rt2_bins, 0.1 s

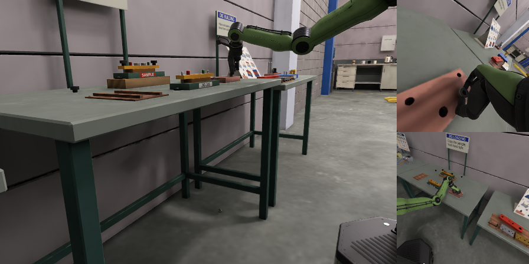R 460 -661 888, 0 0 -100, -33 -95 0, 12, tips 18 28 106, 17 65 108, 6 45 62, -10 43 56. Base. Camera 968 636 944, -24 -94 -24, -97 25 -2

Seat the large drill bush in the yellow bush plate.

0 128 128 131 128 128 128 255 128 128 128 128 128 128 128 128 128 128 128 128 128 128 128
